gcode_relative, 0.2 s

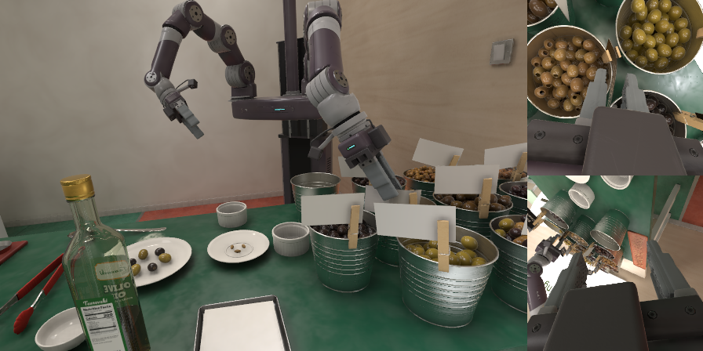R 456 -45 270, -3 73 -68, -61 -55 -57, 72. L 509 558 178, -7 53 -84, 100 4 -5, 22. Camera 1052 690 376, -75 -60 -29, -61 79 -7

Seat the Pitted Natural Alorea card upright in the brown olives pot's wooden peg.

T2 G91 G1 X0.0 Y0.1 Z-1.0
